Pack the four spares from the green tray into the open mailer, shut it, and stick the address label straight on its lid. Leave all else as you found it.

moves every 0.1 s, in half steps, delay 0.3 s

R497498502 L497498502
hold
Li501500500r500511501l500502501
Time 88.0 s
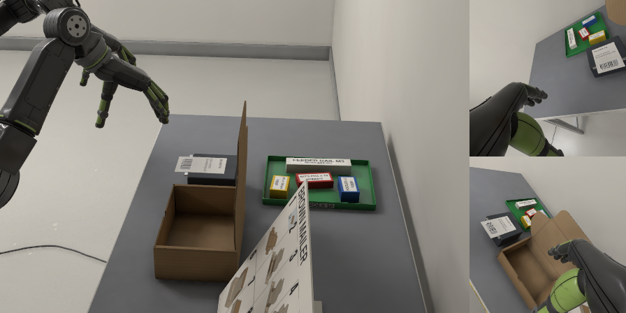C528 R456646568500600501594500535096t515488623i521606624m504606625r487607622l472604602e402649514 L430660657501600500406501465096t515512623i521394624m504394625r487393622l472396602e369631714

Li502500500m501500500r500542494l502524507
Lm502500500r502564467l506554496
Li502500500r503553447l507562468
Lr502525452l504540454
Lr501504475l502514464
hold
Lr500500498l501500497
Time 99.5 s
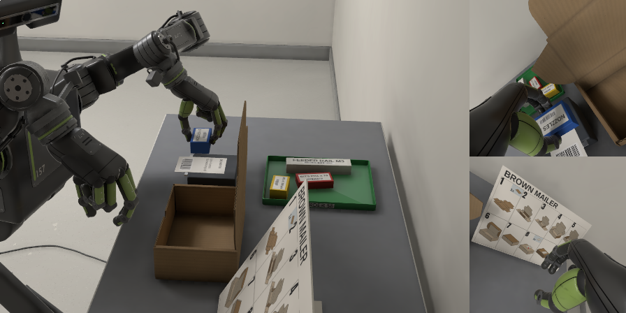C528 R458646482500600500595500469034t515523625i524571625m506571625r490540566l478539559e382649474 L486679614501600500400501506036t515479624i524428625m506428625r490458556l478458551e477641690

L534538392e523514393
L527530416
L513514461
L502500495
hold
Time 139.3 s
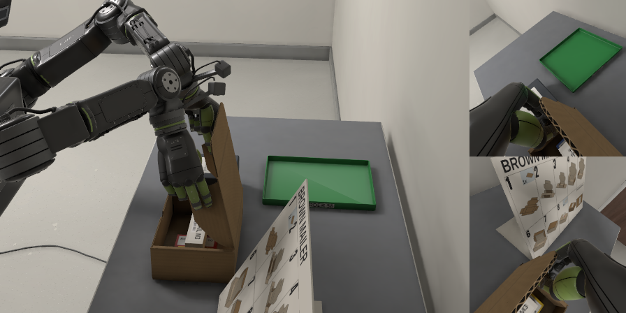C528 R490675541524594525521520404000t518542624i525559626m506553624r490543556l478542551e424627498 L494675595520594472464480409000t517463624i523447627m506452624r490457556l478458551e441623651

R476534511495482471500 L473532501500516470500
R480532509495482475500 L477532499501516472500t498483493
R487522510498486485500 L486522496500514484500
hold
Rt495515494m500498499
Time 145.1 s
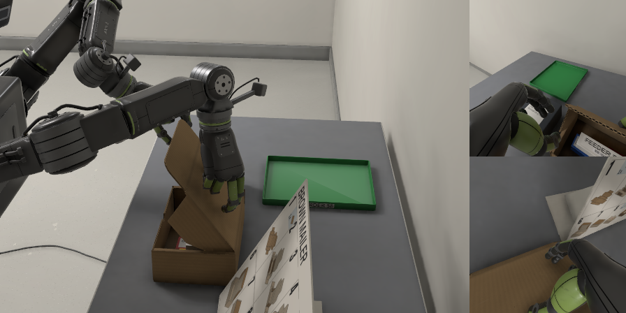C528 R499678560476588540545547424080t515500625i524595625m506595625r490540566l478539560e436634516 L474667598543585468432508427032t515477624i524430625m506430625r490460565l478461560e426609667

L475450480517532490500t500501500i500499500m499500500r500501500l501500500
L489466456519530489500t500496500i500502500m500502500r500500499e490488483
L501482433518530488500t500501500i500499500m500501500r500500501e504488459
Rt499499500 L509492417519530489500t500495499i500502499m500502499r500499500e515490444
L510494412517530490500t501492498i500504499m500504499r500500497l500500497e519494439
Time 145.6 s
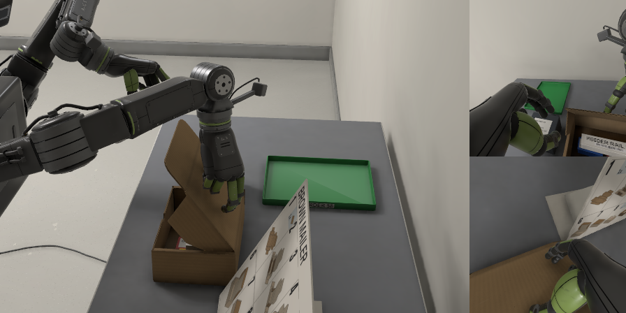C528 R499678560476588540545547424079t515501624i524595625m506595625r490540566l478539560e436634516 L466652596543586471416526453029t515474624i524430625m506431625r490460565l479461559e418606674

Rt499499501 L510494412517530490500t500501500i500501500m500500501r500500501l500501500e519498439
L510494412517532489500i500500501m500499501r500500501l500500501e519502439
Rt499499500 L510494412518532488500l500500502
L509496422517528489500
L503496452508518493500
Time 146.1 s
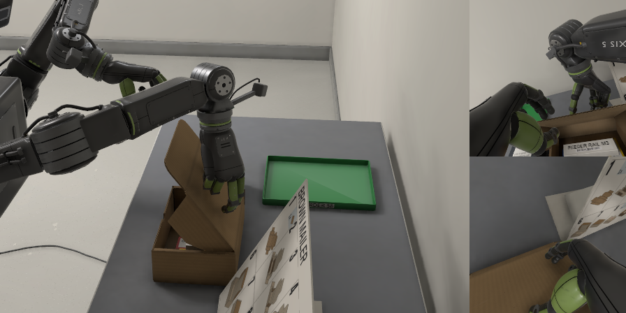C528 R499679560476588540545547424080t514500624i524595625m506595625r490540566l478539560e436634516 L468649575543587474410540484021t516469623i524433624m506434625r490460564l479461558e421603659

Rt499498500
L499498503
hold
L500504500t500496500i500505500m500505500
Rt499499499 L511520491499500498500
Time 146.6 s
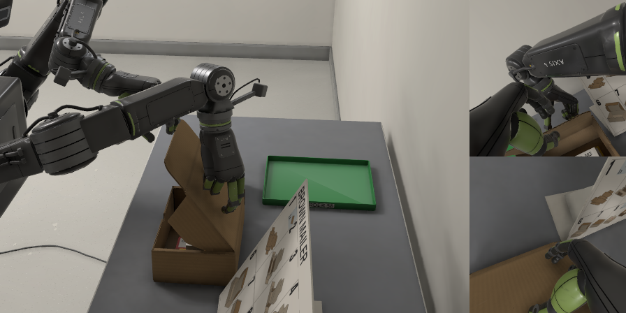C528 R499679560476588540545547424081t515499624i524595625m506595625r490540566l478539560e436634516 L471648559544586476412547507028t515475624i524432625m506432625r490460566l479461560e424604648

L519536485500502496500t500496500i500505500m500505500
L521536488t500497500i500505500m500505500e515514482
L516526496t500497500i500505500m500505500
L510514501t500497500i500505500m500505500
L505508502t500497501i500506500m500506500
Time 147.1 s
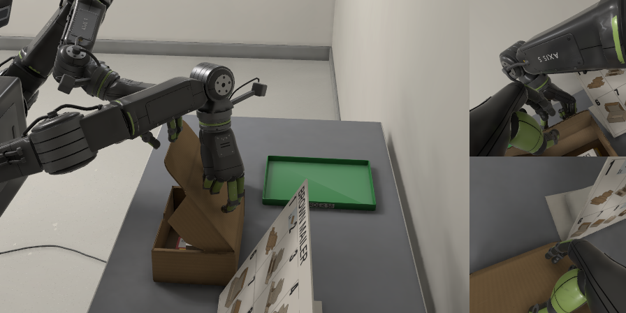C528 R499678560476588540545547424081t515499624i524595625m506595625r490540566l478539560e436634516 L473653557545586475413548507020t515471624i524436625m506436625r490460566l479461560e427606646

Rt499500500 L501504502t500497500i500505500m500506500
Lt500496500i500506500m500506500
Rt499500500 Lt500494500i500506500m500505500
Lm500500499
Rt500501500 Lt500495500
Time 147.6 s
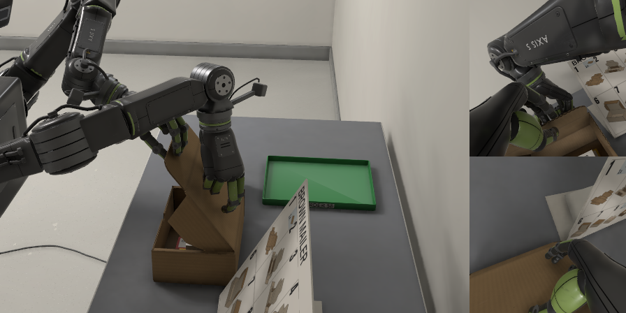C528 R499679560476588540545547424081t515499624i524595625m506595625r490540566l478539560e436634516 L476657557545585475413548507008t515467625i524444626m506444626r490460566l479461560e429608645

R504504503502500499500t500492500i500507500m500508500 L495500503497500495500t500497498i499504498m500504498
R522518506509500500500t500489499i500509500m500510500 L487508505492504482500t500492497i498506498m500507498r500500498l500500498
R537534509513502499500t500491499 L481518506487506468500t501488495i497509496m499509497r500500497
R538544511516502500500t500497499 L476522506486508462500t501487496i498508497l501500497
R533548514516502500500i500501500 L476524506486510462500m499506498r500500497
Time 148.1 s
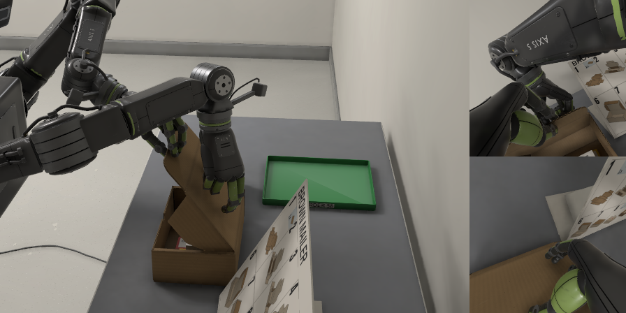C528 R499679560476588540545547424081t515499624i524595625m506595625r490540566l478539560e436634516 L476657557546585475413549507001t515463625i524448626m506446625r490460566l479461560e429608645

R527552512516502500500 L478526505489510463500r500500497l501499497e532534480
R517548511514502501500 L478530505489510460500e549556477
R502528508510500501500 L480538504491506455500m500506497r500500497l500500498e556574462
R491506505505500504500 L483546503493502451500i497509497r500500497l500500498e555586447
R489496501499500507500 L490552499496500452500e549590443
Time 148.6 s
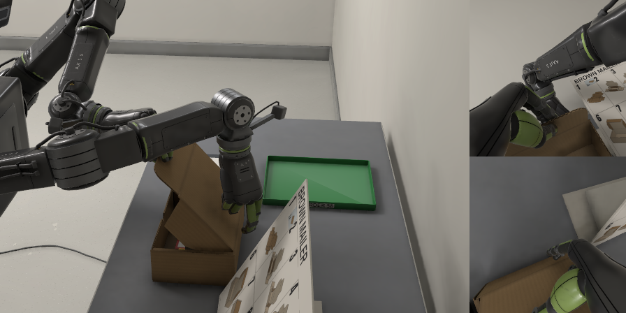C528 R508691563476581553544558431096t515489623i524604625m506605625r490540566l478539560e441644519 L471661557568562461435576505000t516462624i524449626m506449625r490460562l479461556e432612642

R491496500499500507500 L499548498495500455500t500489496i497510496r500499497l500499498e541590454
R492498502501500506500m499498500 L509546500496500461500e541598479
Rm497495501 L518544499499500466500i498509496l500499498e552632528
R495502503498502505500 L528540501499498469500e543628536
R495502503498502505500m492490502 L534538504500496470500r499499499l500499499e522590520
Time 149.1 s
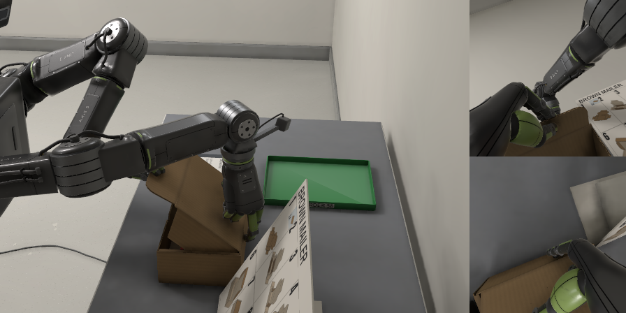C528 R508694564473578557541563434096t515489623i524604625m509608625r490540566l478539560e442647519 L468670557586526455472596502000t517461624i524447626m506448625r490460558l479460553e445633630

Rm491487503 L533532502501496477500e510556510
Rm489483504 L535532501500498484500e506542506
Rm488481504 L537528500501498490500r500499500e505536513
Ri499500500m487479504 L535522501t499494497i496509497m499508496e504528516
Rm488479503 Lt501495498i499501499m500504498
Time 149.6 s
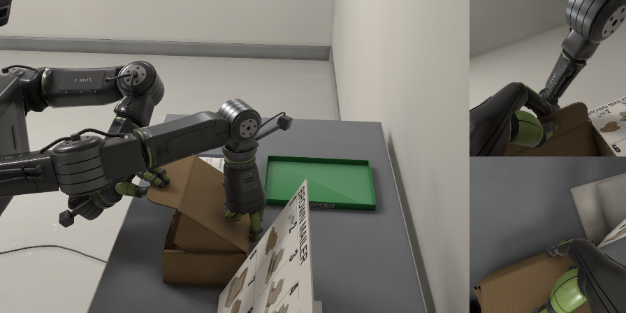C528 R509693564472578557542563434096t515489623i524604625m514615622r490540566l478539560e442647520 L470676557589502454498600499000t518458623i526445627m507446626r490458556l478459551e453657634

Rm488478503 Lt502497499i501497501m500502500r500501500
Rm490477503 Lt502499499i501495500m499501499
Rm491478502 Lt502501499i500495500m499501499
Rt500501501m493479501 L510506501t500507500i498492499m499500497r500500503l500500502
Lt499509500i498492498m498504495r500501504l500501503
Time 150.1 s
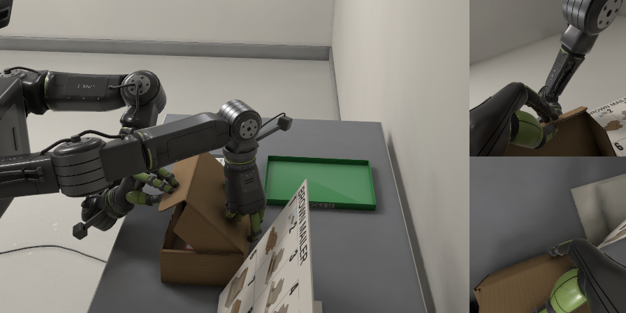C528 R509694564472578556542563435096t515489623i523604625m510611624r490540566l478539560e442647520 L475680557589494455506600499004t516462624i525446626m507441627r490457556l478458551e453662636

Lt498509501i498496499m498507495l501503504
Rm496488499 Lt498502500i499501499m498510495r500501506l501502505
Rm497491499 Lt499498501m498511496l500500503
Rm498494500 Li500503500m499512496r500500504l500500503
Rm499496500 Lm499513496r500500502
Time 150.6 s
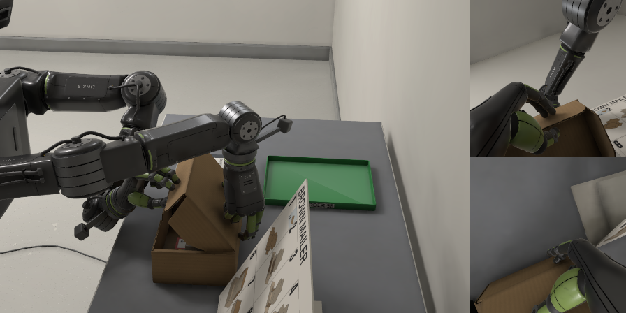C528 R508694564471577557541564434096t515489623i523604625m502598626r490540566l478539560e442647520 L475680557589495455505600499022t517469624i525435625m507430627r490459559l478459553e453662636

Rm499498500 Lt500498499m500504498l501501502
Rm500499500 Lt500494498i499502499m500504499r500500499l501500500
Rm500500501 Lr500500497l500500498
Rm500501500 Lm500504499
Rm501502500 Lr500500497l500500498
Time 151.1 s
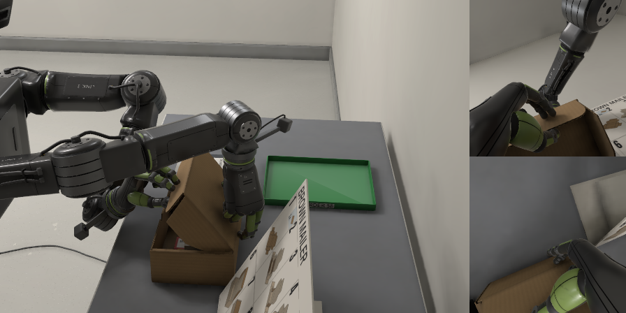C528 R508694564471577557540564434096t515490624i523604625m502597626r490540566l478539560e442647520 L475680557589495455505600499020t515470625i524438625m506432625r490460565l479461558e453662636

Rm501503500 Lr500499498l500499498
Rm501503500
R494502501498500497500m502504500 L498504501500498509500
R485504506499500489500m502503499 L482510501502498524500t500503500i500497500m499504499r500500502l501500501e504524519
R479504507499500482500m502503499 L470514500504498539500t500510501i501492501m499501500r500501503l501502503e504540532
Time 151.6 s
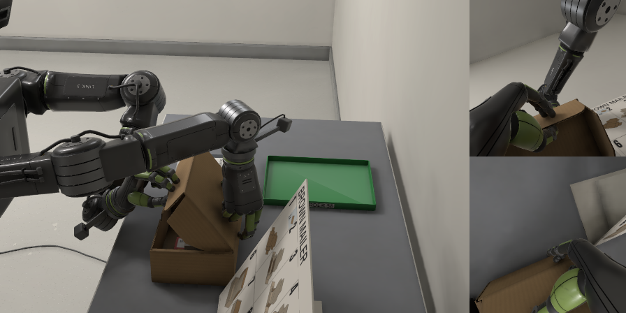C528 R507694564471577557540564434096t515490624i523604625m504600626r490540566l478539560e442647520 L475680557589496455505600499016t516465623i523439624m507429625r490459561l478460555e453662636

R481504506498498480500 L473516501506498547500t500511501i501490501m499500500r500502503l500501504e503552537
R482506505498498480500m501501500 L479518500505500550500t500511501i500491501m500498501r500501503l500501503e499564539
R485506506497500479500t497500500 L482520501505500550500t500508500i500495500e496566534
R485506506499500478500t496500500 L483528503505500545500t500503500e491570525
R484506504498500476500 L488534502503500537500m500497501r500499501e491558517
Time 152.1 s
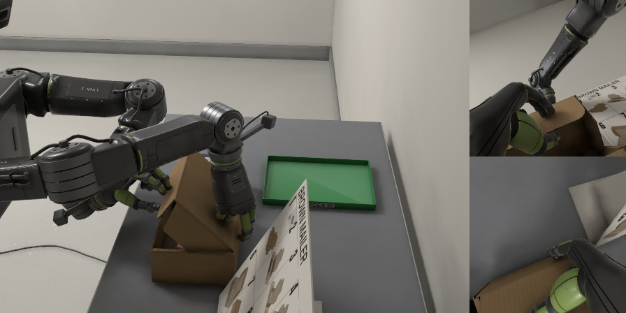C528 R505695565480581556548558434096t518490624i523604625m507605625r490540566l479539560e439645512 L470684557587522456476597501030t515475624i524431625m506429625r490460564l479461558e454669641

R486506503498500476500t496499499m499499500 L494536501502500529500e492542511
R488506502498500476500 L500538500502500520500t500499500e495526507
R488506502500500475500 L503540501502500512500m500496502e493528508
R488508502500500475500m499498501l501500500 L505536502m499495502e491530509
R486510503498502476500 L504528503m499494503e491530509
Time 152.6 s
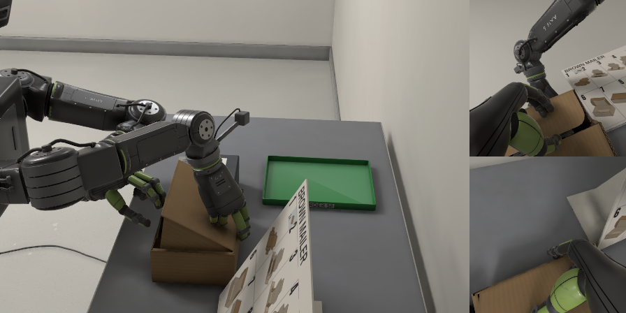C528 R503696565498584554559545433096t515490624i523604625m507605625r490540566l479539560e434643502 L465692557575550457446584503036t515479624i524428625m507430624r490460566l479461559e452684646

R486512503498502476500t499500500 L502520503m499493503e492526507
R489512504498500480500t499500500m498497501 L504514503m499491503e493524508
Rm499497500 L506504503m500489503e497512506
Rm499497500l499500500 Lm500487503e500500504
R493508504t498501499r500500501 Lm500486503
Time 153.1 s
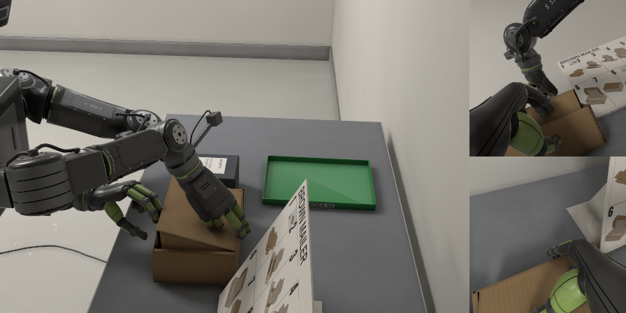C528 R501697565517583553568530433096t515489623i523604625m507606626r490540566l480539559e430642496 L464700557573553457443582504034t515479624i524428625m506433624r490460566l479461559e450692647

Rm499496500 Lm500485503
R497508502501502497500t497503500 L502498503m500484503
R502506499500502491500t495506501 L491498505m500483503e496514500
R502508499498502485500e497498495 L482494505m500484503e492524498
R497512499498500476500t497507501 L477488504e488530495
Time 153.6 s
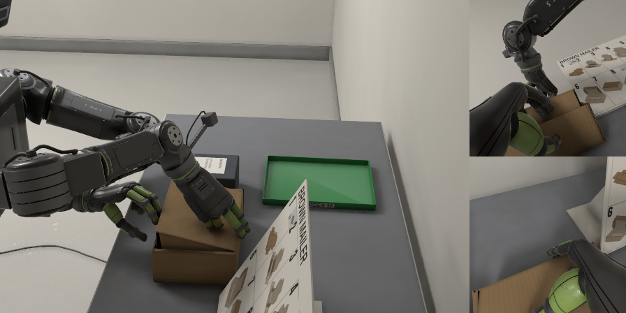C528 R501697565518583553568528433096t516489622i523604625m506606625r490540566l479539559e430642495 L463700557573553457443582504034t515479624i524428625m506432624r490460566l479461559e450693647

R493514499498500471500m500498500 L477480504m500495501e485532494
R491512500499500473500m501501500r500500499 L482472501m500506499e485530494
R492512502498500476500t498503501m501502500 L488474500m500511498e491522496
R494512501497502479500m501503500 L494486501m500511498
R494510501497502483500
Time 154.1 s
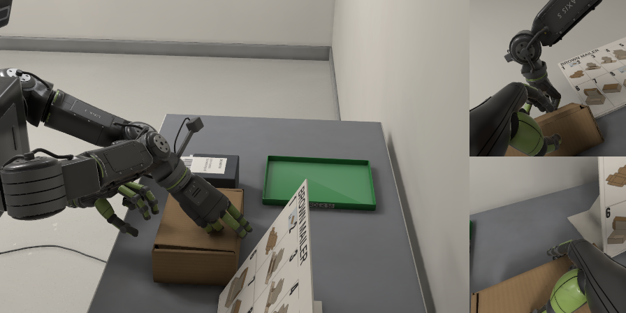C528 R502699565532579553572515433096t515492623i523604625m505602625r490540567l479539559e429642493 L458697558573553457443582504042t515479624i524428625m506416627r490460566l479461559e447699646

R496512505498500492500m500501500
Rl500500501
Rt494502500
hold
Rl500501501
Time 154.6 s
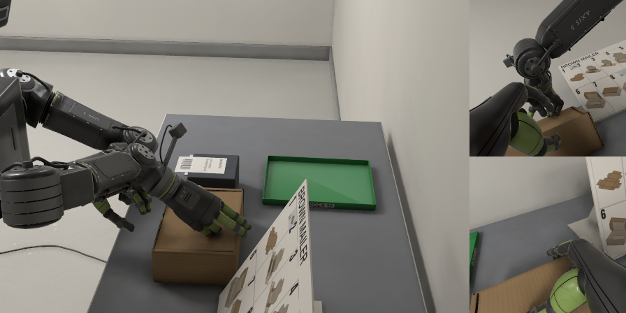C528 R501699564542574552573506432096t518492624i523604625m506604625r490540566l479539559e428645491 L457695557573553457443582504037t515479624i524428625m506427625r490460566l479461559e446702645

Rt493502500
L502498503
Rt493502500
hold
Rt492502500
hold
Rt492502499l499500500
R497504504t492500499i500502499m500502500
R496472500495498498500
R493442492491494500500t496510502i500495501m500495500
R485428477481484504500t502509501i500496500m500495500l501500500
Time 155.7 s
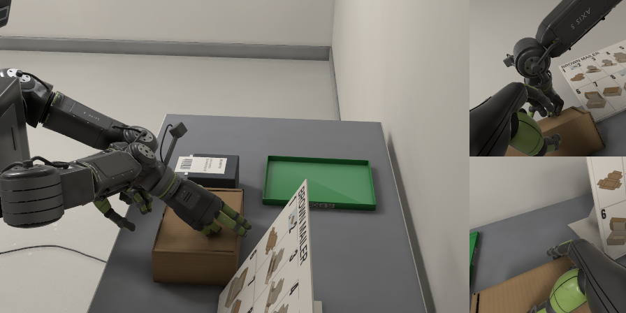C528 R501699564542574552573506432096t517493624i523604625m506604625r490540566l479540560e428645491 L458695558573553457443582504036t515479624i524428625m506428625r490460566l479461559e446702645

R473436460473474508500t505507501i501498500
R467448452466466512500i501502499m500495500e448458469
R466454448462464514500t502503500i501504498e450462473
R466454448462464514500t500504500i500504498m500495500
R466454448460464515500t500505500i500509498m500495500
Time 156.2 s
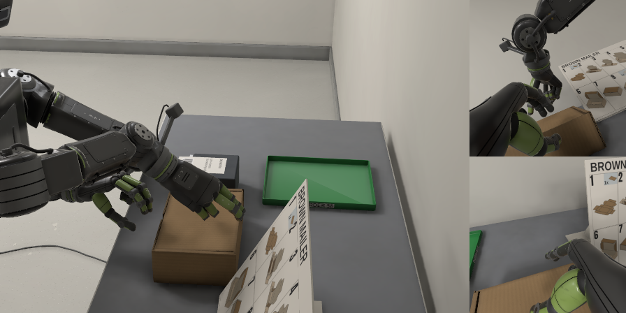C528 R498687559534582546580501440082t513502625i523595627m506601625r490540566l479540560e421637488 L458695558573553457443582504036t515479624i524428625m506428625r490460566l479461559e446702645

R465454449460462515500t500504500m500495500
R463454450460462515500t500504500m500495500
R463456450462464514500t500504500m500495500
R468462456466468512500m500495500
R482476476479480507500t500503500m500495500
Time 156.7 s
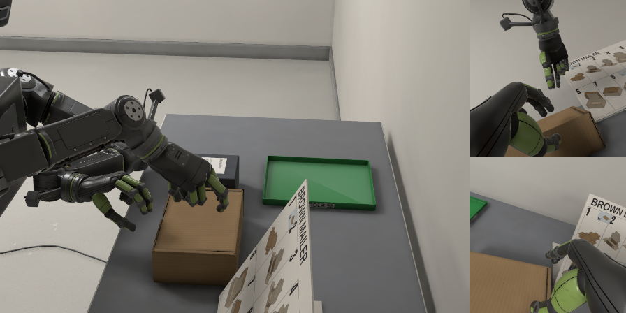C528 R488676544510597522596496471076t515506625i523599626m506594625r490540566l479540560e410629481 L458695558573553457443582504036t515479624i524428625m506428625r490460566l479461559e446702645

Rt500503500m500495500
Rt500503500m500495500
R499498503t500503500m500495500
Rt500503500m500495500
Rm500495500
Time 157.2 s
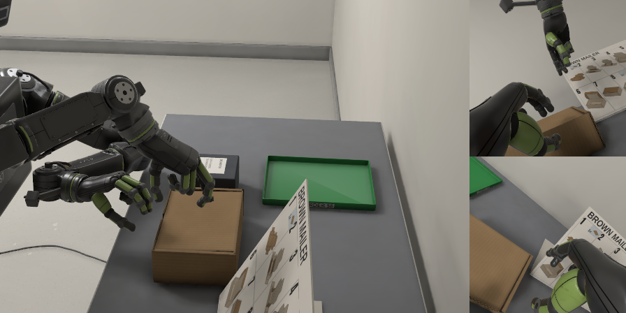C528 R481669534500600500600500493068t515511625i523602626m506586625r490540566l479540560e405627479 L458695558573553457443582504036t515479624i524428625m506428625r490460566l479461559e446702646

Rt500502500m500495500
Rt500497500m500495500 B493501500
Rm500495500 B479504500
Rm500495500 B464507500
Rm500495500 B453508501
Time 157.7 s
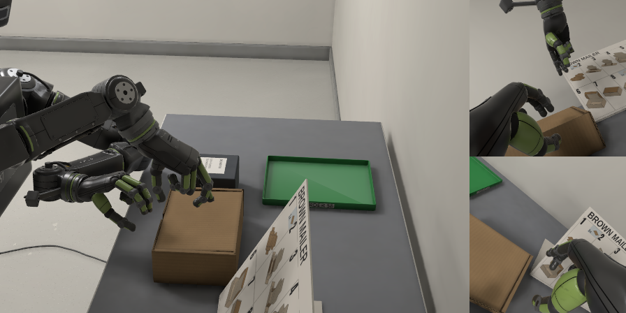C528 R482669534500600500600500493061t515514625i523602626m506579625r490540566l479540560e405627479 L458695558573553457443582504036t515479624i524428625m506428625r490460566l479461559e446702646

Rt500499500m500495500 B451509501
Rm500495500 B456508501
Rt500499500m500495500 B469506500
Rm500495500 B486502500
Rm500495500
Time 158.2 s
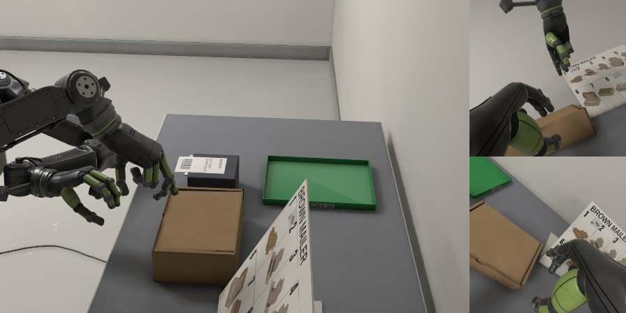C528 R462668539500600500600500493060t515511625i523602626m506571625r490540566l479540560e386627484 L438694563573553457443582504036t515479624i524428625m506428625r490460566l479461559e427702650

Rm500495500
Rm500495500
Rm500495500
Rm500495500
Rt500504500i501500500m500499499l500500499
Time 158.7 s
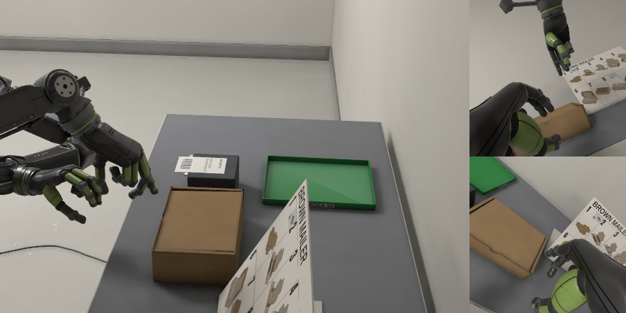C528 R456670540499600500600501493057t515511625i523602626m506563625r490540566l479540560e379627486 L432695564573554458442582504036t515479624i524428625m506428625r490460566l479461559e419702653

Rt500503500i500499500m500498500l500499500
Rt500505500i500498500
Rt500505500i500499499
hold
Rt500504500i500503498
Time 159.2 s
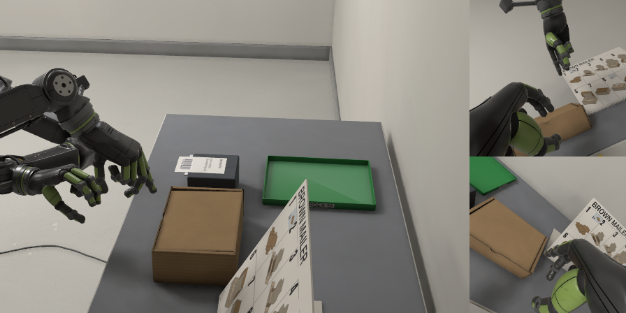C528 R455669541500600500600500493052t515513625i524600626m506558625r490540566l479539559e379627486 L431695565573553457443582504036t515479624i524428625m506428625r490460566l479461559e419702652

Rt500504500i500504498
Rt500504500i500509498
Rt500505500
Rt500505500
Rt500505500
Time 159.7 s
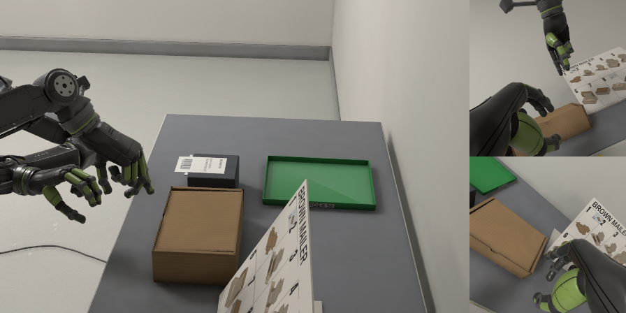C528 R455669541500600500600500493043t515519625i523595627m506557626r490540566l479539560e379627486 L431695565573553457443582504036t515479624i524428625m506428625r490460566l479461559e419702652

Rt500505500
Rt500504500
Rt500504500
Rt500504500
Rt500504500
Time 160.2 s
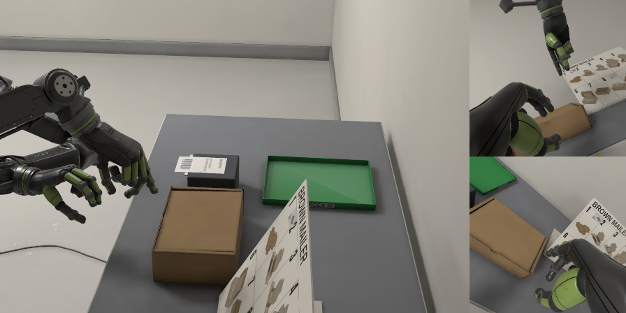C528 R455669541500600500600500493039t515526625i523602626m506557626r490540566l479539560e379627486 L431695565573553457443582504036t515479624i524428625m506428625r490460566l479461559e419702652

Rt500503500
Rt500503500
Rt500504500
hold
Rt499504500
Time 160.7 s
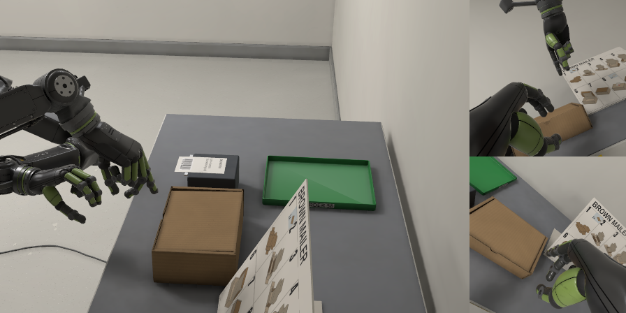C528 R455669541500600500600500493034t515531625i523602625m506557626r490540566l479539560e379627486 L431695565573553457443582504036t515479624i524428625m506428625r490460566l479461559e419702652

Rt500501499i501500500m500498499
Rt500505498i500498501m500496498r500500499l500501498
Rt500501500i500497500m501500500r500500501l500501500
Rm500501501
Ri500498499m500502501r500500501l500500501
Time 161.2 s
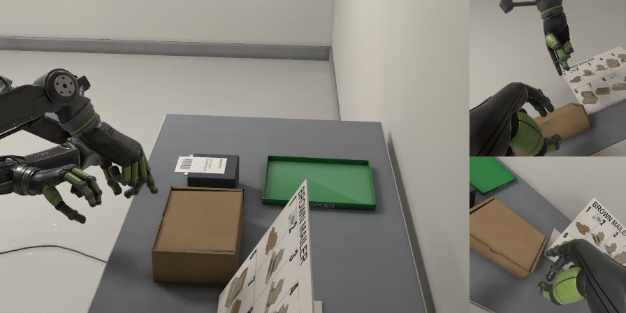C528 R455669541500600500600500493028t515536624i524602626m506556625r490540566l479539560e379627486 L431695565573553457443582504036t515479624i524428625m506428625r490460566l479461559e419702652

Ri500497499
Ri500496500
Ri500495500
Ri500494500
hold
Ri500495500
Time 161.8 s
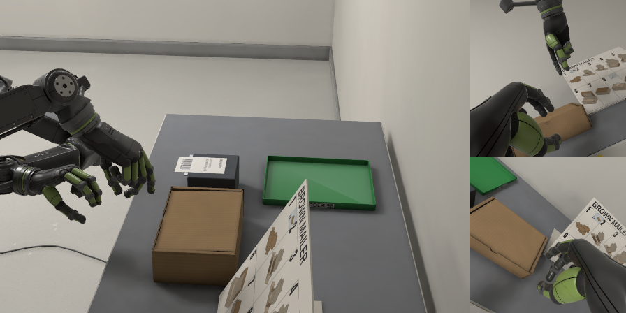C528 R455669541500600500600500493024t515537624i523596625m506556625r490540566l478539560e379627486 L431695565573553457443582504036t515479624i524428625m506428625r490460566l479461559e419702652

Ri500494500
hold
Ri500495500
R518504508499502503500t500498500i500488500m500502500 L510498522503498501500m500501500e494512522
R560516522501506506500i500488500 L536498565508492502500t500495499i500502500m500503499r500500499e489516566
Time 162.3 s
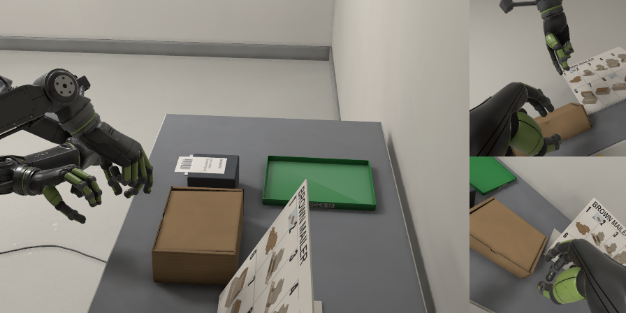C528 R455669541500600500600500493020t515537625i523588625m506556625r490540566l478539560e379627486 L431695565573553457443582504036t515479624i524428625m506428625r490460566l479461559e419702652

R596528536501508511500i500488500 L556498601512486505500t500499500i500500501m500501500r499500500e491498599
R607534541501508513500i500488500 L564498615512484505500t500494499i500503500m500503499r500500499l500500499e492476610
R606534539501508513500i500488500 L563498614512484505500t500500501i500501500m500501500r500500501l500500501e487468608
R605532536502510512500i500488500 L560496608514484504500t500494499i500504499m500503499r500500499l500500499e480464605
R594528533503510510500t500504499i500501500m500498500r500500499 L554496596512486505500t500500501i500502499m500500501r500500501l500500501e476464593
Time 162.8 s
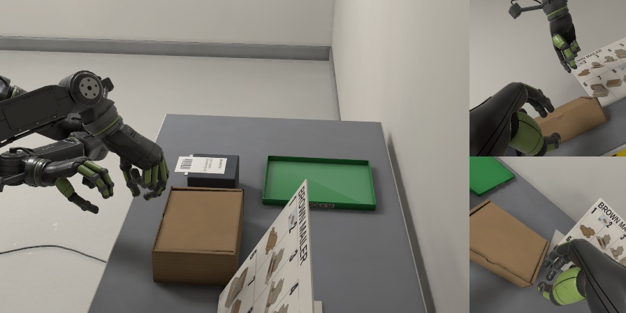C528 R466672544495600501599505490016t515535625i523573625m506558625r490540566l478539560e388627494 L438695577574557465441580505032t515476624i524429625m506430625r490460566l479461559e418703665

R575522527501508506500t500501500i500498500m500501500 L544496579509488504500t500501500i500501500e476472573
R561518519500506504500i500497500 L534496566508490502500e478476558
R555514517501504506500t500498500i500495500m500501500 L531498560508492502500e476476552
R537512514500504504500 L543498572509490504500e470470560
L553498592512486505500e461466565
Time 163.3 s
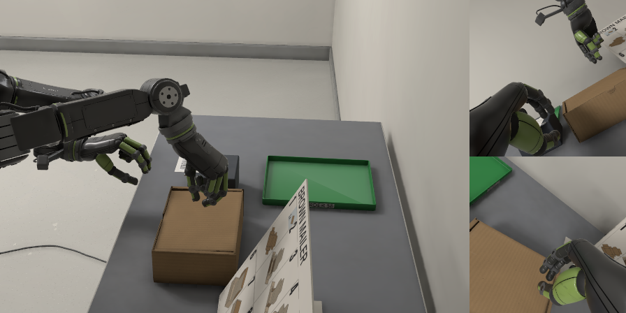C528 R492681554483598503597517482009t515537624i523563626m506557625r490540566l478539560e409635519 L454695604575563481436577505028t515474624i524432625m506431625r490460566l478461559e412694691

L541496573508488502500e468474550
L515496531
R498498497
hold
hold
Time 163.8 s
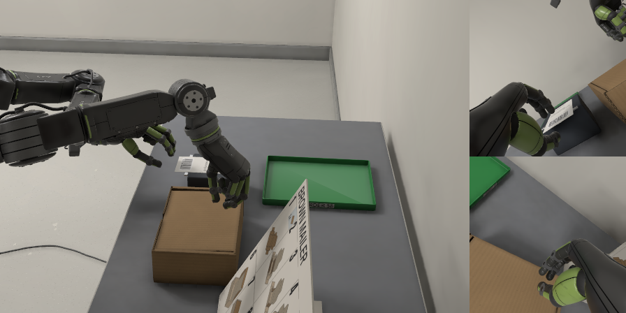C528 R501684557480598504596521480009t515535624i523559626m506558625r490540566l478539560e415641533 L466695625574567494433574505030t515476624i524431625m506430626r490460566l478461560e404687706

hold
L497498499
L496498497
R495498496 L495498496
hold
